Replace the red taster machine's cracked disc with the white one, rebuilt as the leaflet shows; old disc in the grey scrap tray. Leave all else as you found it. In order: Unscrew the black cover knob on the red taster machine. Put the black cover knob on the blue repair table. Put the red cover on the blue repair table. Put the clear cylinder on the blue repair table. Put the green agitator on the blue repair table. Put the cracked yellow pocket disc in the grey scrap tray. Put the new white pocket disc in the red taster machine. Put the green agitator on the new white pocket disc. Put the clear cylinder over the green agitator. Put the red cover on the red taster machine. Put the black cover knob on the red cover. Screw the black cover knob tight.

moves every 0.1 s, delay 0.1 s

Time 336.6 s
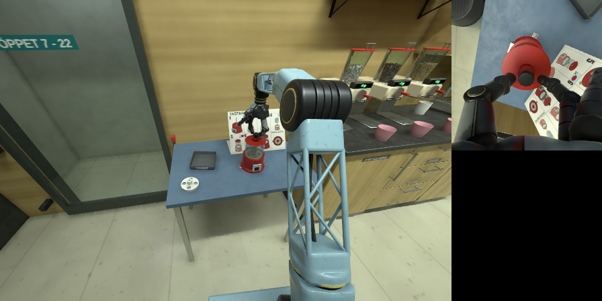C535 R541614454500600500452500588044t500466676i530624657m500532679r470624657e545534339 E494535

R500500500500545500500
R500500500500545500500
R500500500500545499500
R500500500500545499500
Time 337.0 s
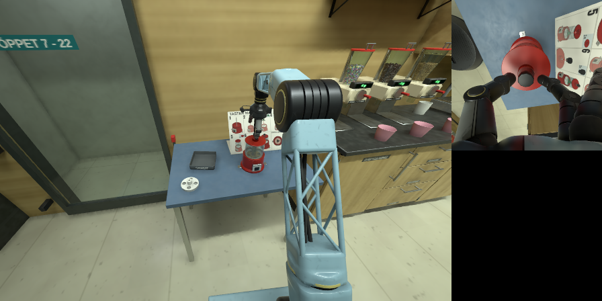C535 R541614454500600500515500599044t500466676i530625657m500532679r470624657e541534339 E494535

R500500500500545500500
R500500500500545500500
R501500500500545500500
R500500500500544500500
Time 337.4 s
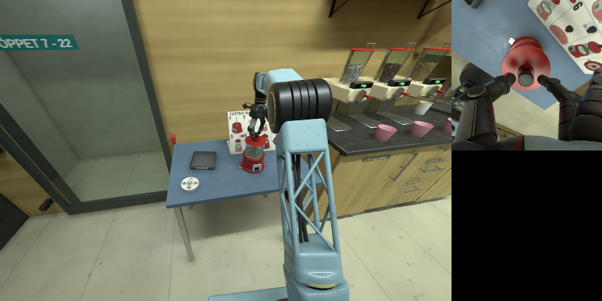C535 R542614454500600500572500569044t500466676i530625657m500532679r470624657e536535340 E494535

R500499500500544500500
R500499500500545499500
R499500500500545499500
R500500499501545500500
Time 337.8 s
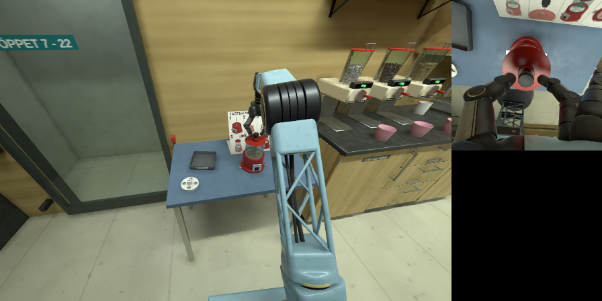C535 R541614454500600499599500512044t500466676i530625657m500532679r470624657e531535340 E494535

R501500500501546500500
R500500500500547500500
R500500500499547499500
R500500500500547499500
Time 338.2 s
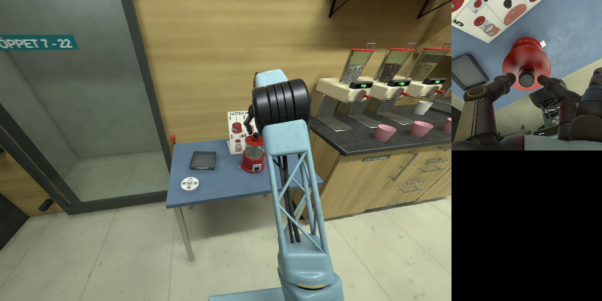C535 R542614454500600500586501448044t500466676i530625657m500532679r470624657e527536340 E494535

R500500500500538500500
R500500500500520500500
R501500500500506500500
hold
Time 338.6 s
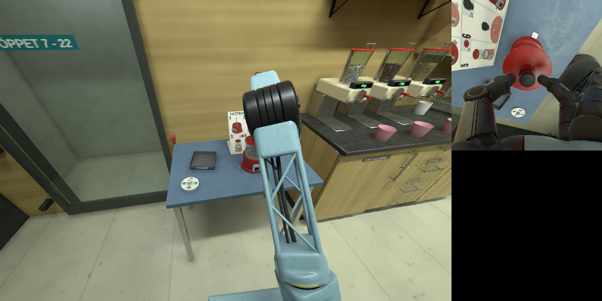C535 R542614454500600500549500413044t500466676i530625657m500532679r470624657e523537340 E494535

hold
hold
R499500499t500502500m500497500
Rt500505500m500494500
R500500499500499500500t500506500
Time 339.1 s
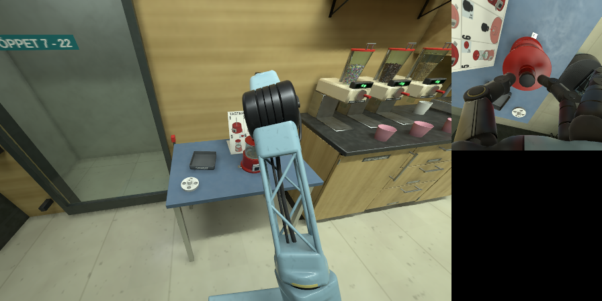C535 R542614454500600500549500413043t500466676i530625657m500532679r470624657e523537340 E494535

R500500499t500506500m500494500
Rt500506500m500494500
Rt500505500
R500500500500499500500t500505498i500498501m500491497r500498502
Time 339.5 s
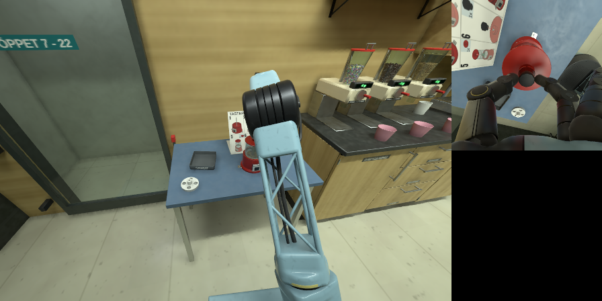C535 R541614454500600500549500413031t500472676i530625657m500526679r470624657e522537340 E494535

R500500500500496500500t500510496i500495505m500482493r500493506
R500500500500481500500t500514494i500493506m500477490
R500499500500464500500t500514495i500492506m500477491r500492506
R500499500500454500500i500492506m500477491r500492506
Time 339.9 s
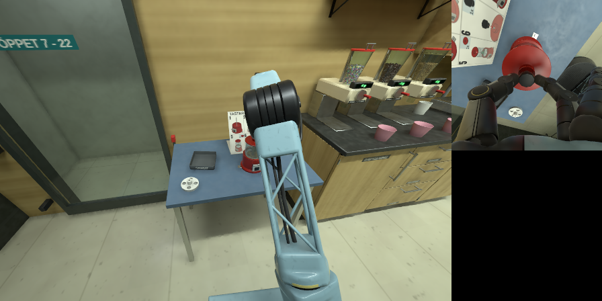C535 R541614453500600500558500419028t500473675i530621660m500524678r470620661e523537340 E494535

R500499500500452500500i500492506r500492506
R500499500500453501500i500492505r500492505
R500499500500454501500i500492505r500492505
R500499500500455500500i500492505r500492505
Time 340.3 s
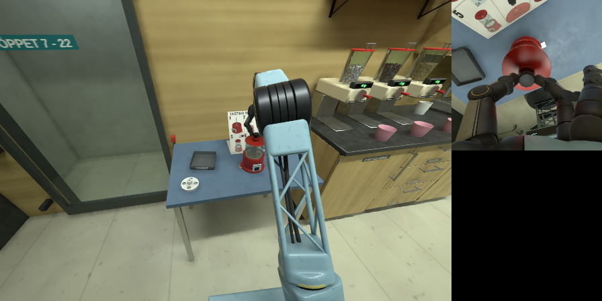C535 R541615453500600500596500472027t500474675i530611667m500524678r470611668e528535339 E494535

R500499500500455500500i500492505r500492505
R500499500500455501500i500492505r500492505
R500499500500455501500
R500499500500455500500
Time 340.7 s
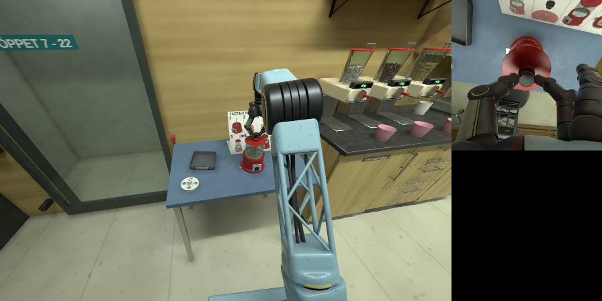C535 R541614454500600500593500536027t500473675i530602673m500524678r470601674e533535339 E494535

R500499500500455500500
R500499500500455500500
R500499500500455501500
R500499500500454501500
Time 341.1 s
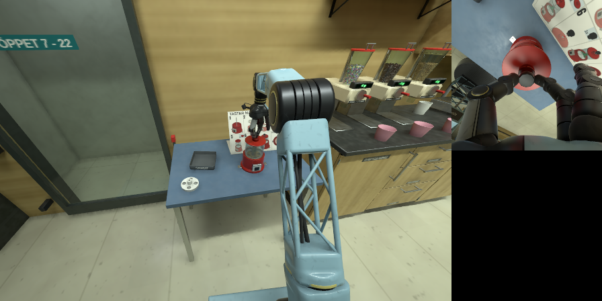C535 R541614454500600500553500585027t500473675i530599675m500524678r470598675e538534339 E494535

R500498500499454500500
R500498500500455500500
R500499500500455500500
R500498500500455500500
